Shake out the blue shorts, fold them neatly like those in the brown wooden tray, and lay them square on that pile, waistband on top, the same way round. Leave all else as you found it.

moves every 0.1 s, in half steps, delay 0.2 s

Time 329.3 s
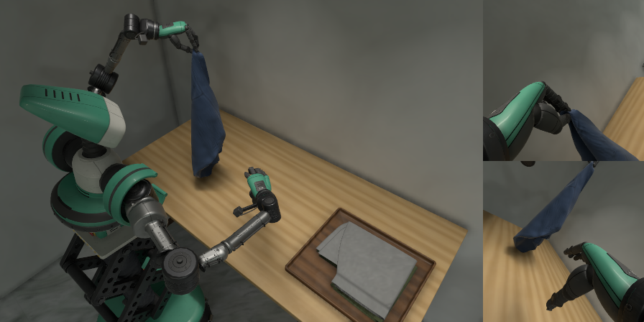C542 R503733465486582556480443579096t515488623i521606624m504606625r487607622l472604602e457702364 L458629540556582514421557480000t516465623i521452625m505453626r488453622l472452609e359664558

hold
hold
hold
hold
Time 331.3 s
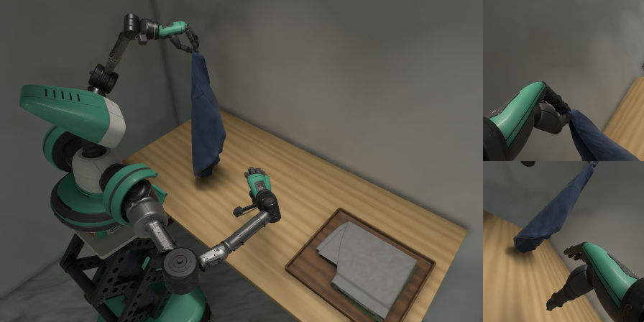C542 R503733465486582556480443579096t515488623i521606624m504606625r487607622l472604602e457702364 L458629540556582514421557480000t516465623i521452625m505453626r488453622l472452609e359664558

hold
hold
hold
hold
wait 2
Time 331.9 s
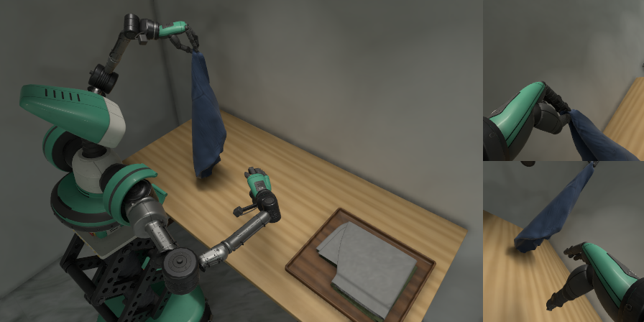C542 R503733465486582556480443579096t515488623i521606624m504606625r487607622l472604602e457702364 L458629540556582514421557480000t516465623i521452625m505453626r488453622l472452609e359664558

hold
hold
hold
hold
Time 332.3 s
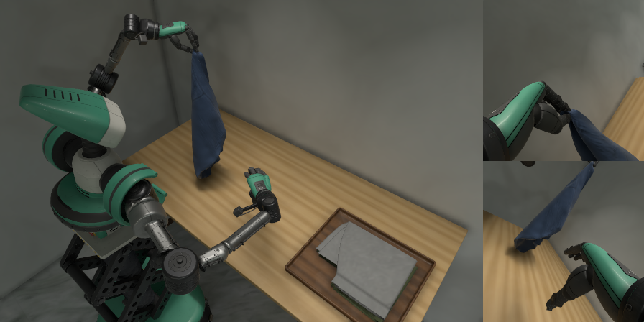C542 R503733465486582556480443579096t515488623i521606624m504606625r487607622l472604602e457702364 L458629540556582514421557480000t516465623i521452625m505453626r488453622l472452609e359664558

hold
hold
hold
hold
hold
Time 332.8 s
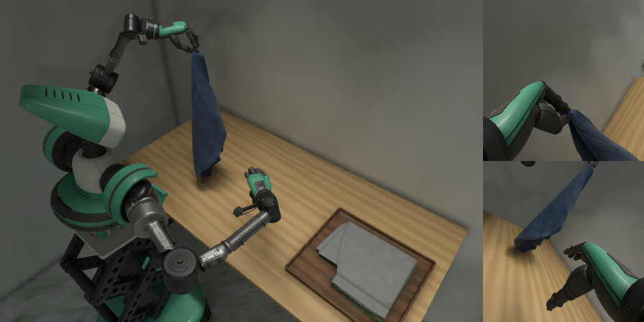C542 R503733465486582556480443579096t515488623i521606624m504606625r487607622l472604602e457702364 L458629540556582514421557480000t516465623i521452625m505453626r488453622l472452609e359664558

hold
hold
hold
hold
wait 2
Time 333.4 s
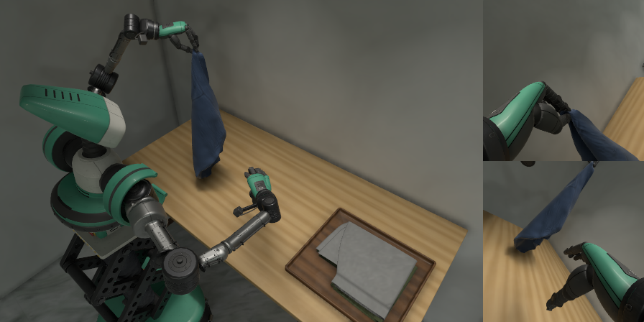C542 R503733465486582556480443579096t515488623i521606624m504606625r487607622l472604602e457702364 L458629540556582514421557480000t516465623i521452625m505453626r488453622l472452609e359664558

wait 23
L498496498
L498496498500502500500
L498498496500504500500
L496498496500506500500
L496498496500508500500
L494498496500510500500
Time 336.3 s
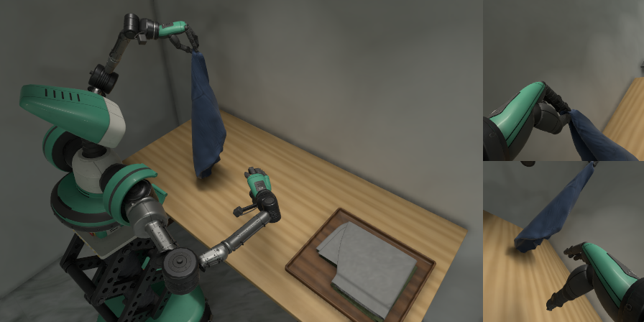C542 R503733465486582556480443579096t515488623i521606624m504606625r487607622l472604602e457702364 L458629539556582513420557482000t516465623i521452625m505453626r488453622l472452609e359665558

L494498496500512500500
L494498496500514498500
L494498494500516500500
L492498494500516500500
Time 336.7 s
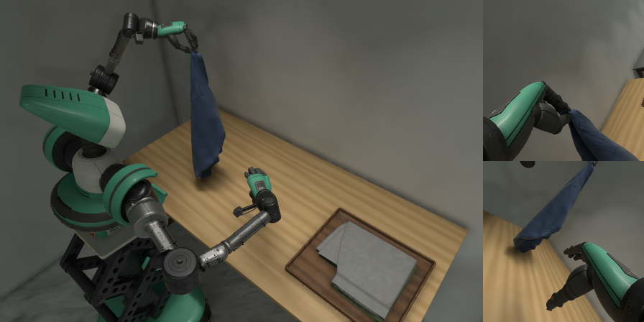C542 R503733465486582556480443579096t515488623i521606624m504606625r487607622l472604602e457702364 L457629538557582508419558489000t516465623i521452625m505453626r488453622l472452609e358666559

L492496492498518500500
L492498492498520500500
L492498490500520500500
L492498492500522500500
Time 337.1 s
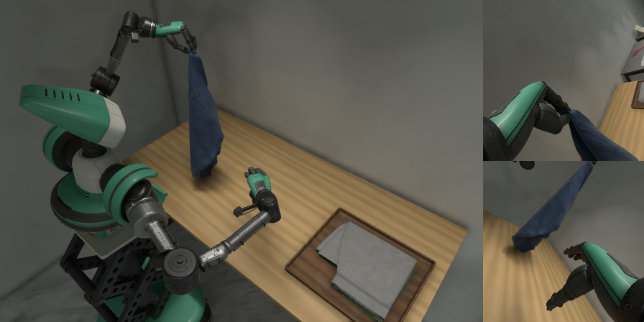C542 R503733465486582556480443579096t515488623i521606624m504606625r487607622l472604602e457702364 L456629537558582502418558497000t516465623i521452625m505453626r488453622l472452609e358668560

L490496490500522500500
L490496490500524500500
L490498488500524500500
L492498490498526500500e508508500
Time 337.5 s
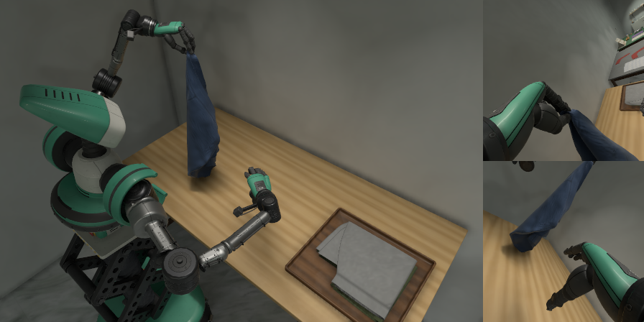C542 R503733465486582556480443579096t515488623i521606624m504606625r487607622l472604602e457702364 L454629535557582493419557511000t516465623i521452625m505453626r488453622l472452609e360671560

L490498488500526500500e506508500
L490498490500528500500e510506498
L490498488500528500500
L490496488498528500500
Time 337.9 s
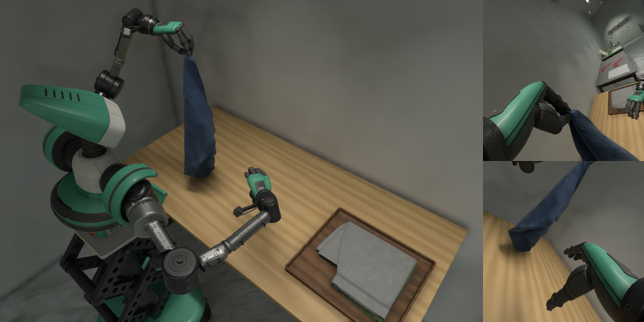C542 R503733465486582556480443579096t515488623i521606624m504606625r487607622l472604602e457702364 L452629532555582482422557526000t516465623i521452625m505453626r488453622l472452609e362673560

L490498488500528500500
L490498488500528500500
L492498488500528500500
L492496488500528500500
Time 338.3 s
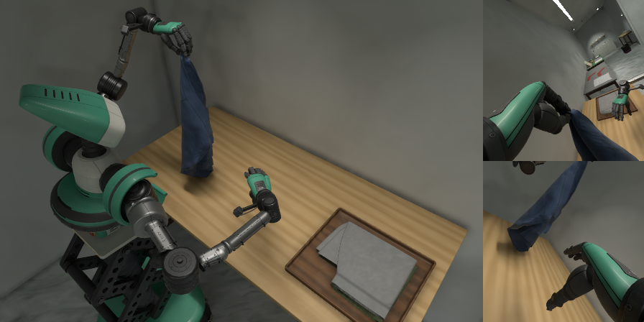C542 R503733465486582555480443579096t515488623i521606624m504606625r487607622l472604602e457702364 L450629529550582472429557541000t516465623i521452625m505453626r488453622l472452609e365674559

L492498488500528500500
L490498488500528500500
L490498488500526502500
L490496488500526500500
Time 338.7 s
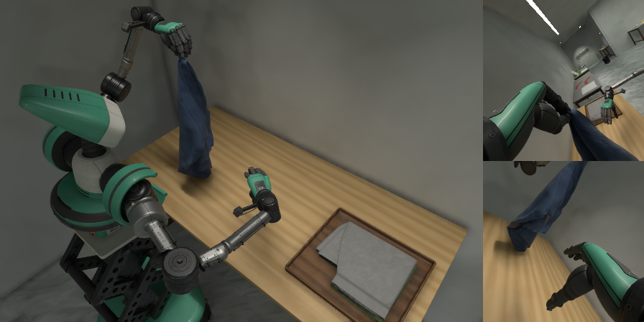C542 R503733465486582556480443579096t515488623i521606624m504606625r487607622l472604602e457702364 L449628527545582464437558552000t516465623i521452625m505453626r488453622l472452609e369674557

L492496486500526500500
L492498488500526500500
L492498488500526502500
L492498488500524500500
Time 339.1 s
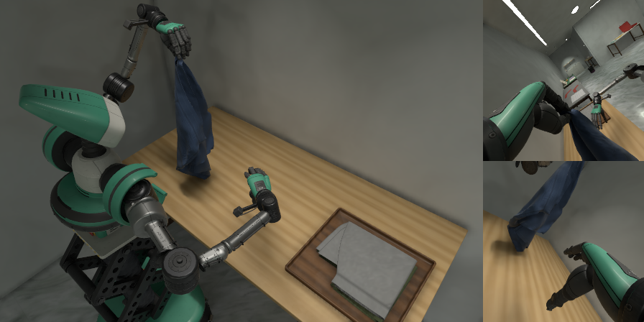C542 R503733465486582555480443579096t515488623i521606624m504606625r487607622l472604602e457702364 L447628524537582456447557563000t516465623i521452625m505453626r488453622l472452609e373672554

L492496488500524500500
L492498490500522500500
L494498490500522502500
L494498490500520500500
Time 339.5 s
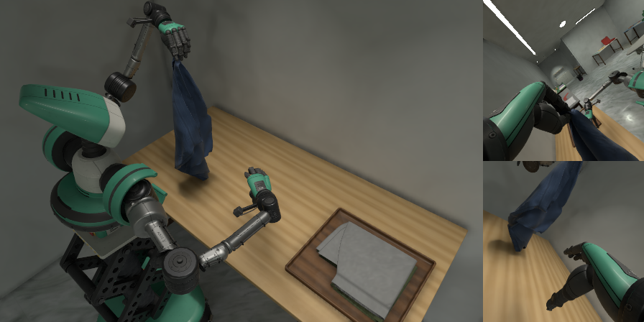C542 R503733465486582556480443579096t515488623i521606624m504606625r487607622l472604602e457702364 L445628522528582450460557572000t516465623i521452625m505453626r488453622l472452609e377669549

L494498490500520500500
L494500492500518500500
L494498492500516500500
L494498492500514500500
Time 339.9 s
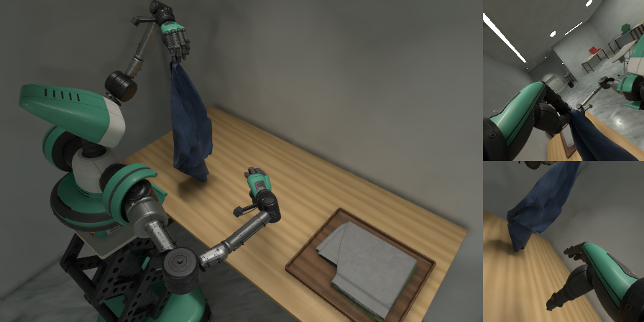C542 R503733465486582556480443579096t515488623i521606624m504606625r487607622l472604602e457702364 L443628520521582447470557576000t516465623i521452625m505453626r488453622l472452609e380666544

L496498494500512500500e500478482
L496498494502510500500
L496498496502508500500
L496498496500508500500
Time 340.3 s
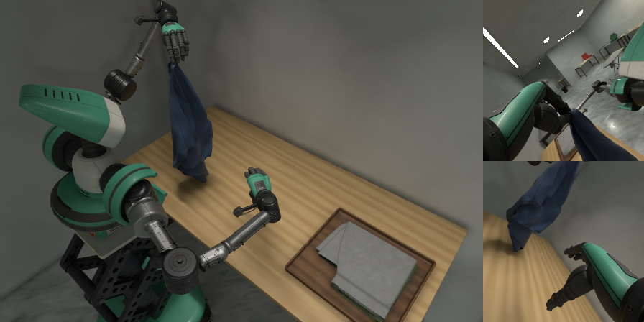C542 R503733465486582555480443579096t515488623i521606624m504606625r487607622l472604602e457702364 L443628519517582445477557579000t516465623i521452625m505453626r488453622l472452609e380662540

L498498498
L498498498500504500500
hold
hold
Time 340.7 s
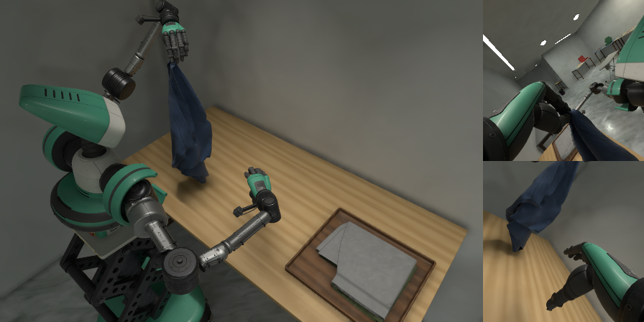C542 R503733465486582556480443579096t515488623i521606624m504606625r487607622l472604602e457702364 L442628518515582445480557579000t516465623i521452625m505453626r488453622l472452609e381660538

hold
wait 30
R496490512494498504500t500501500i500499500m500499500r500499500l500499500
R490482526488496510500t500506501i500494501m500493500r500493500l500495503
R486474536484494514500t500512501i500489501m500488500r500488500l500492504
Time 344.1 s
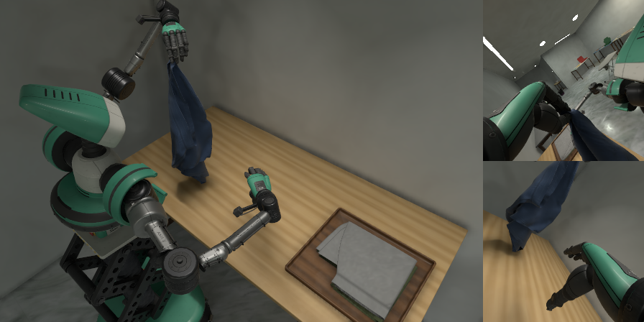C542 R503733465486582556480443579096t515488623i521606624m504606625r487607622l472604602e457702364 L442628518514582445481557580000t516465623i521452625m505453626r488453622l472452609e381659537

R486474536484494516500t500515501i500486501m500488500r500488500
R486472538484494518500t500513500i500488500m500488500r500488500l501493503
R484472538482494518500t500512500i500489500m500488500r500488500l501493503
R480472540480494518500t500513500i500489500m500488500r500488500l500489503
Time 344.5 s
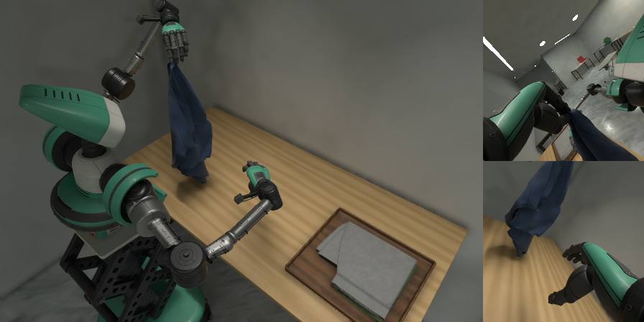C542 R501729471476585547482449584080t515500624i521594626m504595625r488595622l472597606e463700368 L442628518514582445480557580000t516465623i521452625m505453626r488453622l472452609e381659537

R476474542480494520500t500506500i500490500m500489500r500490500l500490501
R474474542480494520500t500504500i500495500m500495500r500495500l500492500 L498498500
R472474542480492520500t500503500i500497500m500496500r500497500
R470472540478492520500t500499500i500499500m500499500l500497500
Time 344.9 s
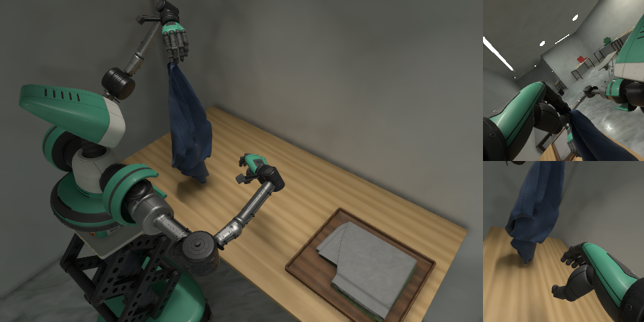C542 R497724478463586534484458589051t515514624i521580626m504580625r488581622l473585610e470698376 L442628518514582445481557580000t516465623i521452625m505453626r488453622l472452609e381659537

R470474540478492522500t500504500i500496500m500498500
R466476538480494522500t500501500i500499500
R464480538480496522500t500504500i500498500l500499500
R462480536480500522500t499500500i500502500
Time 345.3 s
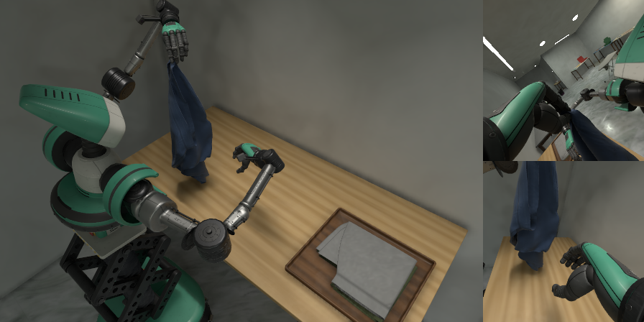C542 R490719486449584519485470594046t515515624i521576626m504577625r488578622l473580609e478697385 L442628518514582445481557580000t516465623i521452625m505453626r488453622l472452609e381659537

R462480534482502524500t499500500m500501500
R460482532484502524500t500499500
R458484532484502524500
R458484530484502522500
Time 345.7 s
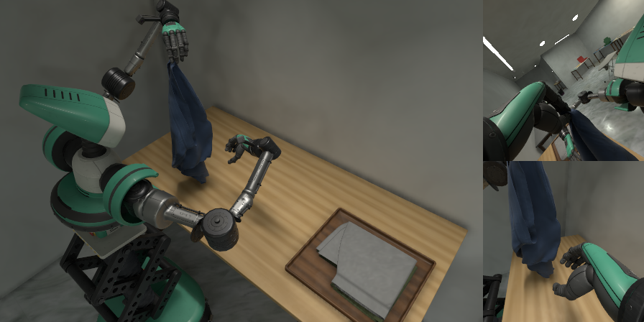C542 R482714494434575506488482598044t515517624i521577626m504577625r488578622l472579609e483696394 L442628518514582445481557580000t516465623i521452625m505453626r488453622l472452609e381659537

R460486528484502522500
R460486526484500522500
R460488526484500520500
R462490522486502518500e508492522
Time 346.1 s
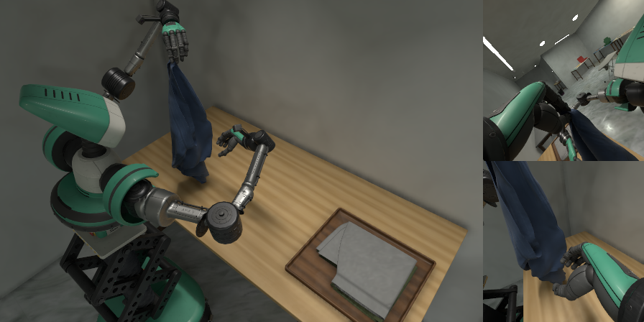C542 R473711500423564499491491599045t515517624i521577626m504577625r488578622l472579609e485696400 L442628518514582445481557580000t516465623i521452625m505453626r488453622l472452609e381659537

R466492518488502516500
R478494510
R490498504498500504500
hold
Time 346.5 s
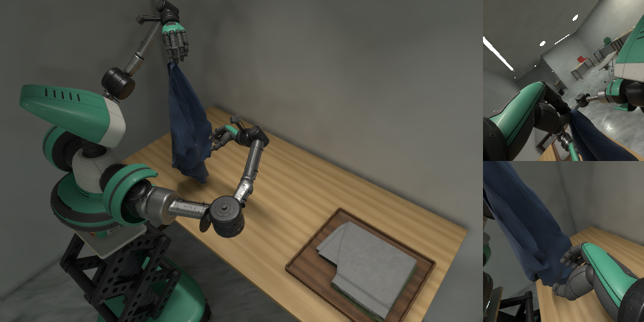C542 R466708504416554493492500600045t515517624i521577626m504577625r488578622l472579609e486695403 L442628518514582445481557580000t516465623i521452625m505453626r488453622l472452609e381659537

hold
R492500504
R484500510
R478500514
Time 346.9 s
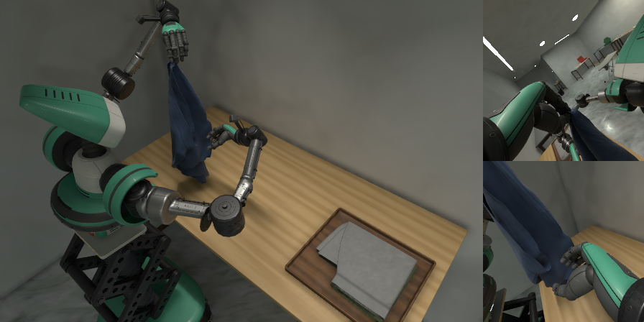C542 R465708504415553493492500600045t515517624i521577626m504577625r488578622l472579609e487695403 L442628518514582445481557580000t516465623i521452625m505453626r488453622l472452609e381659537

R478500514
R476500512
R474500510
R474500508
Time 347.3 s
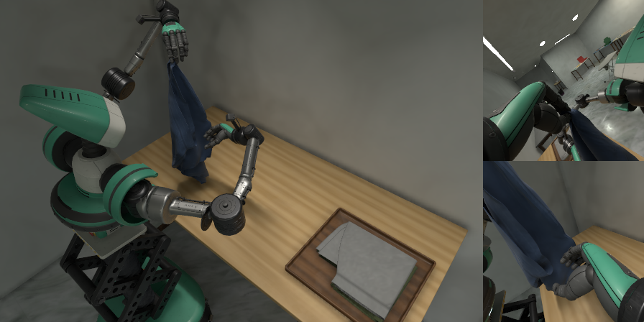C542 R461709507416553493492500600045t515517624i521577626m504577625r488578622l472579609e487695405 L442628518514582445481557580000t516465623i521452625m505453626r488453622l472452609e381659537

R472500506
R474500506
R474500504
R476500500
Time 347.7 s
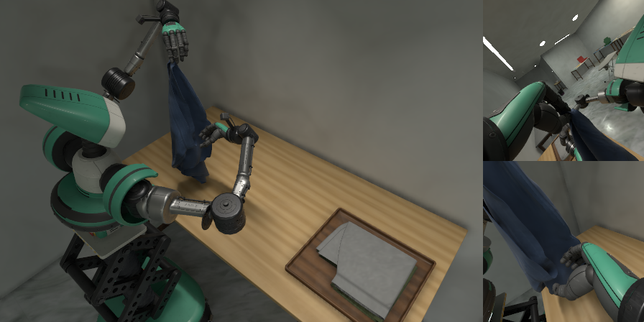C542 R456709509416553493492500600045t515517624i521577626m504577625r488578622l472579609e487695405 L442628518514582445481557580000t516465623i521452625m505453626r488453622l472452609e381659537

R476500498
R476500494
R476500492
R478500492
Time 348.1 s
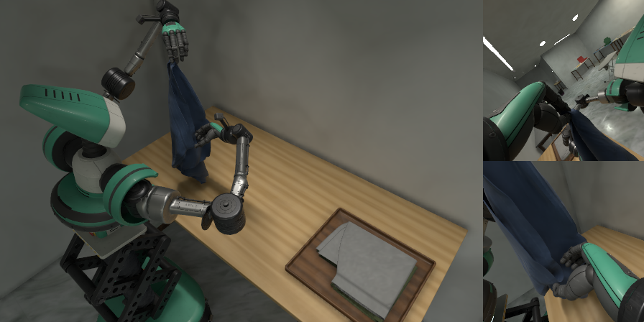C542 R451709509416553493492500600045t515517624i521577626m504577625r488578622l472579609e487695405 L442628518514582445481557580000t516465623i521452625m505453626r488453622l472452609e381659537

R480498492
R488498494
hold
hold
